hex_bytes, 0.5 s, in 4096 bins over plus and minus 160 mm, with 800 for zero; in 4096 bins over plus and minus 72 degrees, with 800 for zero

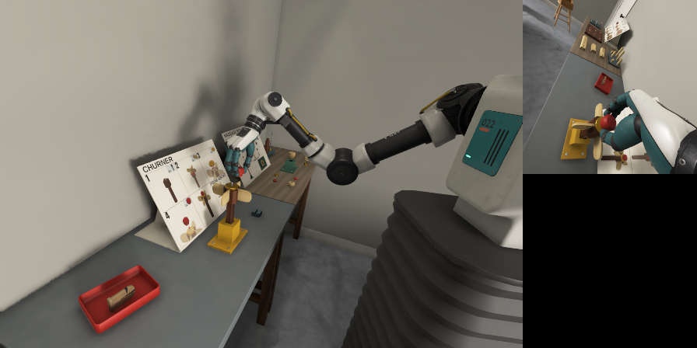R -38 295 720, -2 100 -4, -67 -4 -75, 24, tips 16 28 124, 24 66 125, 6 68 125, -10 42 56, -22 42 50. Base. Camera 563, 4 38 92, 99 -11 0

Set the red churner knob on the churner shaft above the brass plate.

78D8828CD8007FC7B9E717F47F480C800800800800800800800800800800800800800800800
